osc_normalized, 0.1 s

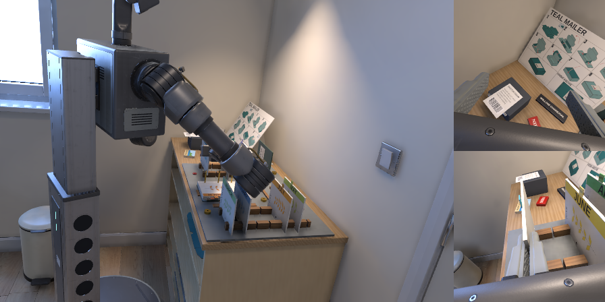R 461 -6 147, 39 85 -34, 91 -42 0, 4. L 585 342 320, 85 20 -49, 24 -97 2, 110. Base. Camera -417 -1123 652, 62 71 -33, 77 -62 12

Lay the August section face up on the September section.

[-0.008, -0.014, 0.100, 0.048, 0.020, -0.029, 1.00, 0.000, 0.000, 0.000, 0.000, 0.000, 0.000, -1.00, 0.000, 0.000, 0.000]
